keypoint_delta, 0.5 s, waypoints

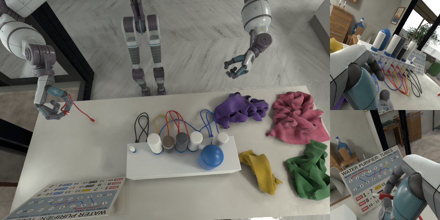R -442 634 295, 60 67 -43, -58 0 -81, 0, tips 23 42 133, 28 69 135, 9 56 78. L 290 779 597, -89 43 -13, -5 18 98, 12, tips 24 -35 133, 26 -81 135, 8 -55 93. Base. Camera 970, -5 90 43, 100 5 0

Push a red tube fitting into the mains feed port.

R607443578494495482484495479t505523488i504481488m500500500 L500500500500501505500500496t500501500i500500500m500500500 B500500500
